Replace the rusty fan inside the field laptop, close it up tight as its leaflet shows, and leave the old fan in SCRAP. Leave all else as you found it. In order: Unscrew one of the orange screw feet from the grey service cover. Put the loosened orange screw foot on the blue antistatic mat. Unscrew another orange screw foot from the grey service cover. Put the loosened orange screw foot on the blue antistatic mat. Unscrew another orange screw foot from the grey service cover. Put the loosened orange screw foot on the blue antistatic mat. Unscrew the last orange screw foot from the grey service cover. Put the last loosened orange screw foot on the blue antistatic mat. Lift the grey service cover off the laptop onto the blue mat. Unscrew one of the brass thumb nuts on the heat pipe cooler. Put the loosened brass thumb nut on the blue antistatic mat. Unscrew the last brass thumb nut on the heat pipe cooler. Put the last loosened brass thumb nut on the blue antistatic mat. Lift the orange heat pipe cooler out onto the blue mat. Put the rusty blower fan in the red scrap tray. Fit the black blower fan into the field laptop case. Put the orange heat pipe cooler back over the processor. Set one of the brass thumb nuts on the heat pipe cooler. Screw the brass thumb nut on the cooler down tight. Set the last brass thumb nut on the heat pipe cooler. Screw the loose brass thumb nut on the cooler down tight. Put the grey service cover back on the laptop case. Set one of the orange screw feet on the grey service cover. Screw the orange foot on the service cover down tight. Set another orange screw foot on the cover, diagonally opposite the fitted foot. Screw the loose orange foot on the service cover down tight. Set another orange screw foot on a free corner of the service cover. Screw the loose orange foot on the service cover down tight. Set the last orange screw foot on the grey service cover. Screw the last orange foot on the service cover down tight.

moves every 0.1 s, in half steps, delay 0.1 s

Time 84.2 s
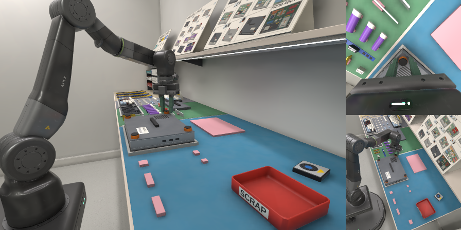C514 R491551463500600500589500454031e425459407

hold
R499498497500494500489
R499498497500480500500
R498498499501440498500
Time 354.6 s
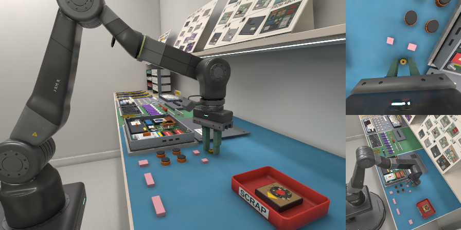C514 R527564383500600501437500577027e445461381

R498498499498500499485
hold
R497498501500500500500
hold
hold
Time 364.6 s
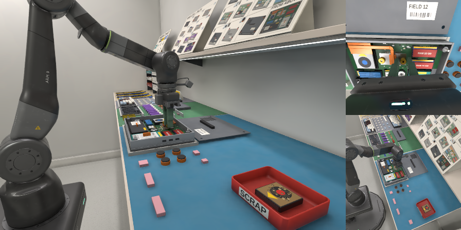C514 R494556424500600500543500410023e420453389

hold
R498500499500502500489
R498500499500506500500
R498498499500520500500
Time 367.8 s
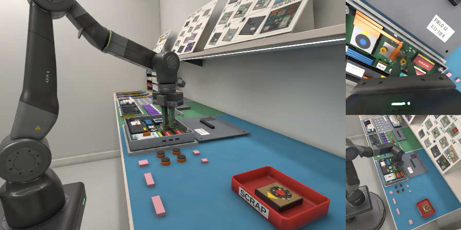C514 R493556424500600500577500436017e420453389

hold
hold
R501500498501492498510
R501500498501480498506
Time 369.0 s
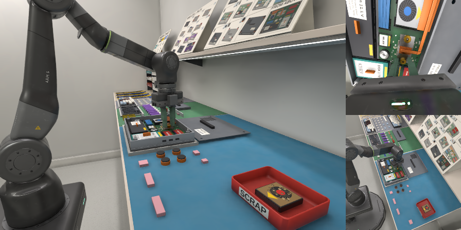C514 R494556424500600500570500572023e420453389

R499498497500378500500
R501500498500378500500
R498500499500378500500
R498500499500378500500
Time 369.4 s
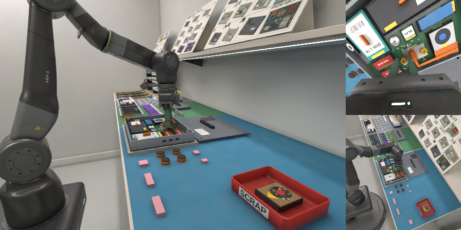C514 R494556424500600500487500599023e420453389

R498498499500378500500
R501498498500378500500
R500498500500378500500
R498498499500378500500
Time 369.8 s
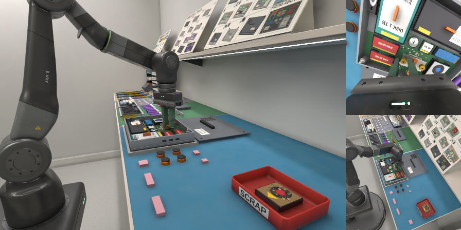C514 R494556424500600500415500552023e420453389

R498500499500378500500
R498500499500378500500
R498500499498378499500
R498498499498378499500
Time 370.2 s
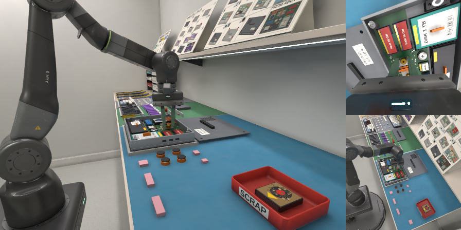C514 R493556424500600500406500466023e420453389

R501498498500378500500
R501498498500378500500
R499500497500378500500
R498500499500378500500
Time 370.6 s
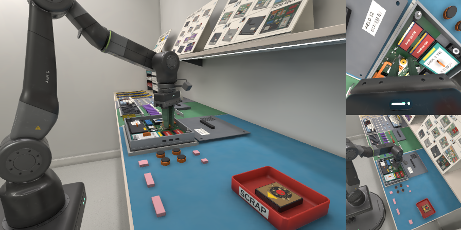C514 R494556424500600500468500405023e420453389

R498498499500378500500
R500498500500386500500
R498498499500428500500
R498500499500474500500
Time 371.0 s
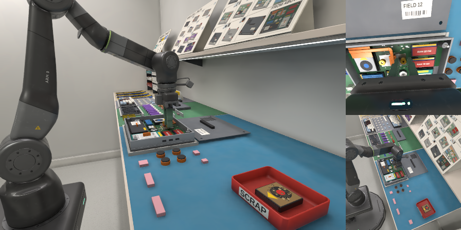C514 R494556424500600500541500409023e420453389

R498500499500496500500
hold
R501498498500502500490
R501498498500506500500
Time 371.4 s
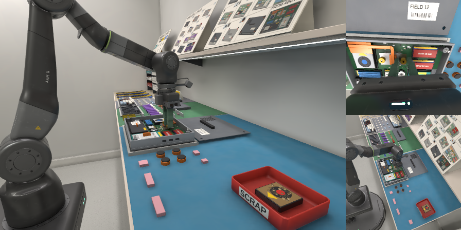C514 R494556424500600500543500410023e420453389

R498498499500518500500
R498500499500558500500
R498500499500598500500
R500500500500618500500
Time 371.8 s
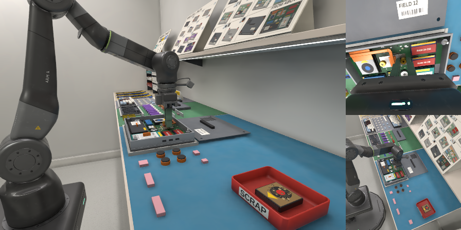C514 R493556424500600500504500400017e420453389

R500500500500622500500
R500500500501622498500
R500500500501622498500
R500500500500622500500
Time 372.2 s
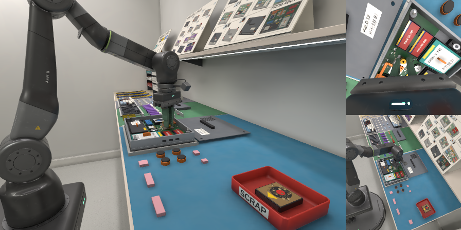C514 R493556424500600500425500434017e420453389

R500500500500622500500
R500500500500622500500
R500500500501622498500
R500500500501622498500
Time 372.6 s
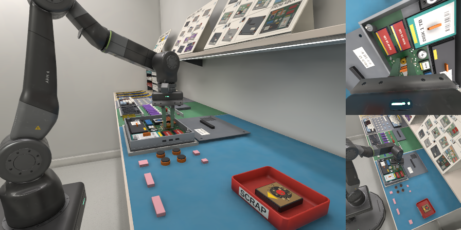C514 R493556424500600500402500518017e420453389

R500500500500622500500
R500500500500622500500
R500500500501622498500
R500500500501622498500
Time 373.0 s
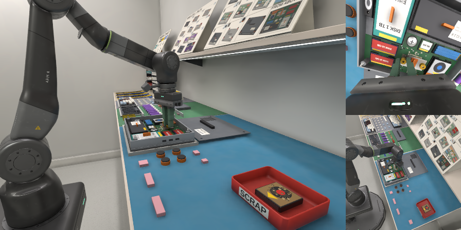C514 R493556424500600500452500588017e420453389

R500500500500622500500
R501500498500622500500
R501500498501622498500
R501500498501622498500
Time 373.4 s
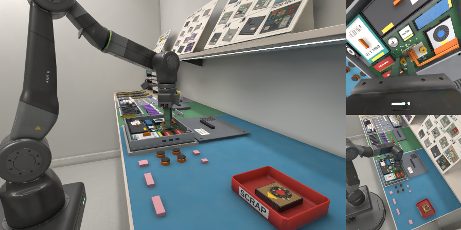C514 R493556424500600500539500592017e420453389

R500500500500622500500
R500500500500622500500
R500500500501622498500
R501500498501622498500
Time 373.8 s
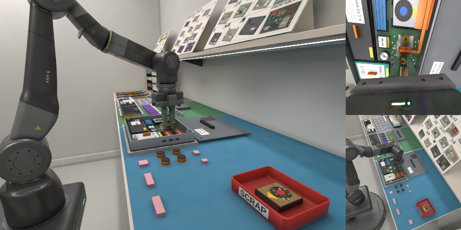C514 R493556424500600500596500527017e420453389

R501500498501622498500
R501500498500622500500
R501500498500614500500
R500500500500574500500
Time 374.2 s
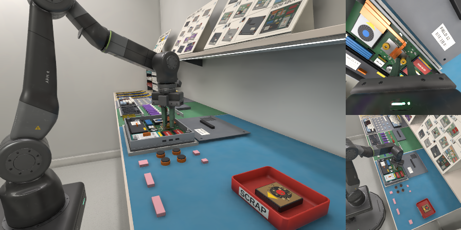C514 R493556424500600500583500444017e420453389

hold
hold
hold
R501500498501494498510
R501500498501480498506
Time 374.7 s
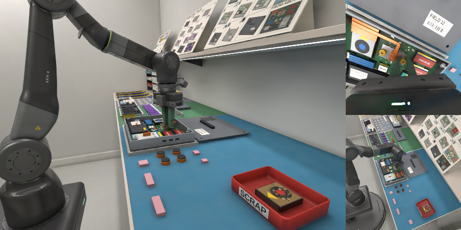C514 R493556424500600500575500434017e420453389

R501500498498440499500
R501500498498402499500
R498500499500382500500
R498498499500378500500
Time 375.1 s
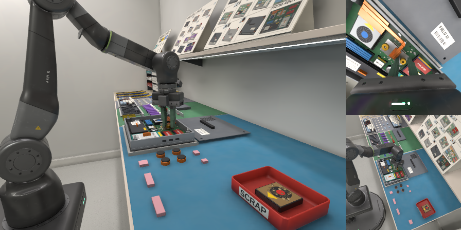C514 R494556424500600500598500480023e420453389

R498498499500378500500
R498498499500378500500
R499498497500378500500
R499498497500378500500
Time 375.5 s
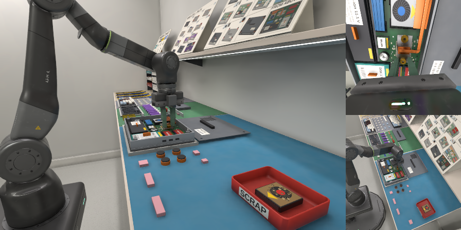C514 R494556424500600500577500564023e420453389

R498498499499378502500
R498498499499378502500
R500500500500378500500
R500500500500378500500
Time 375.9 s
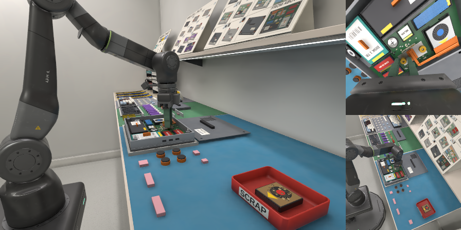C514 R494556424500600500498500600023e420453389

R498498499500378500500
R498498499500378500500
R499498497500378500500
R499500497500378500500
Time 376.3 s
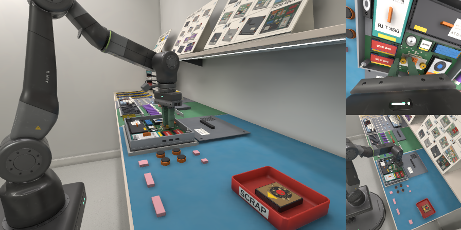C514 R493556424500600500421500561023e420453389

R500500500500378500500
R500498500500378500500
R498498499500378500500
R499498497500378500500
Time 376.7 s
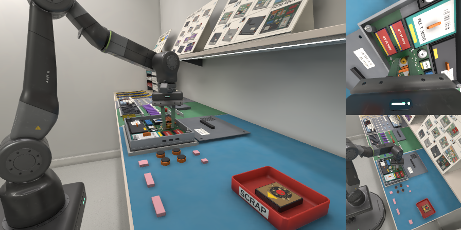C514 R494556424500600500403500476023e420453389

R498500499500378500500
R500500500500378500500
R498500499500378500500
R499498497500378500500
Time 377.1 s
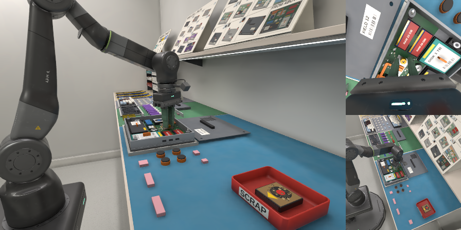C514 R494556424500600500458500409023e420453389

R499498497500378500500
R500498500500386500500
R500500500500428500500
hold
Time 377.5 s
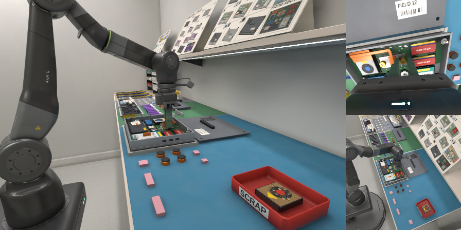C514 R494556424500600500539500408023e420453389

hold
R498498499
R498498499500500500489
R498498499502506501500
R499498497502520501500
